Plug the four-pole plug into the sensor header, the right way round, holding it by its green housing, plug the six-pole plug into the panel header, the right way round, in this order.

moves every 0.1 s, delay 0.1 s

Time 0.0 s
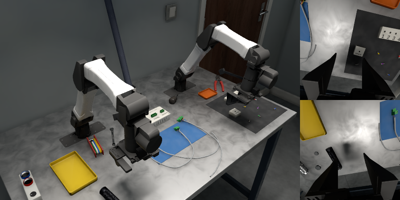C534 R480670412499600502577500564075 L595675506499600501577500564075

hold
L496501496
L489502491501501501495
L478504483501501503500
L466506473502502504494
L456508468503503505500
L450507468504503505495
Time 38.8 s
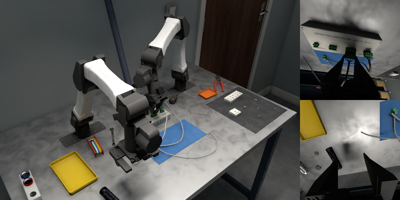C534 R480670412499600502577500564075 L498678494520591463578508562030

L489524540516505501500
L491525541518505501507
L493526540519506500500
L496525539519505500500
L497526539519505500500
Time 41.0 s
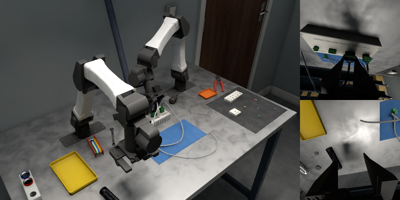C534 R480670412499600502577500564075 L497681497526587457577508563030

L546565531
L546563531523496480500
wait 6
L540550525517496483500
L534539518513497486500
L527530512509497489500
L520521506505498492500
L514514501501499494500
L508508497499499496500
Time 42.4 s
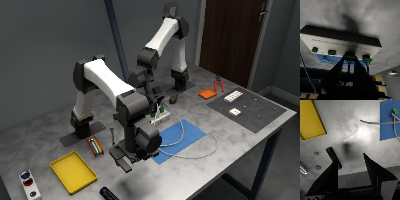C534 R480670412499600502577500564075 L497681496526587458577508563030

L507512499501499496500
L508517503503500495500
L508519504504500495500
hold
hold
L505510500501500496500
L501502497499500498500
L498494493497500500500
L496488490495500502500
L495486490494500502500
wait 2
L497494495498500501500
L499500499500500500515
L499501500
L499501499500500500500
L500501499
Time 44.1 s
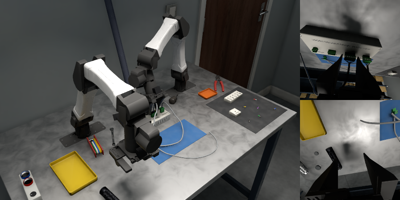C534 R480670412499600502577500564075 L497681496526586456577509563045

L499499500
L498492499
L498481498499500500500
L495463499498500501500
L494447501497500502500
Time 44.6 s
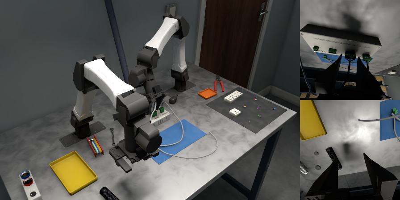C534 R480670412499600502577500564075 L496678495526586456577509563045

L497436503497500503500
L505435505498500504500
L523446510503500505500
L540460513509501507500
L556476515512502510500
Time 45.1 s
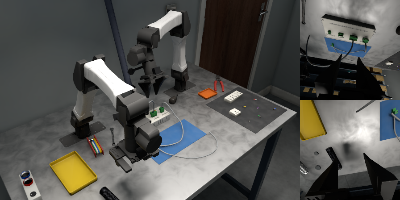C534 R480670412499600502577500564075 L497655496522586455577513562045

L561487516513503512500
L559492520511504515500
L555495523509505516500
L545497523505505514500
L534497520502504512500
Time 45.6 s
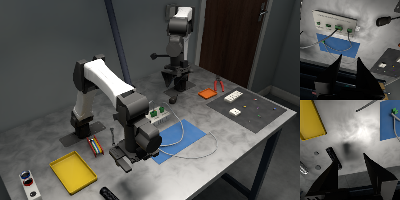C534 R480670412499600502577500564075 L522649503504595468577518562045

L521499515
L510499509501501504500
hold
hold
hold
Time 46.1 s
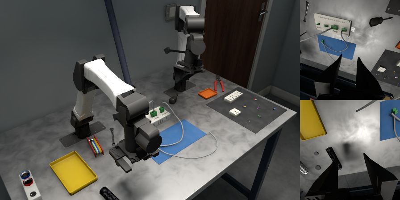C534 R480670412499600502577500564075 L531648507493595470577525559045

hold
hold
hold
hold
hold
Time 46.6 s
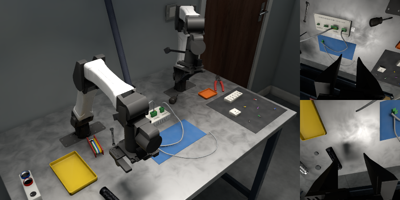C534 R480670412499600502577500564075 L531648507493595470577525559045

hold
hold
hold
hold
hold
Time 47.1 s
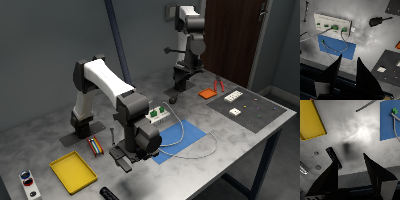C534 R480670412499600502577500564075 L531648507493595470577525559045

done
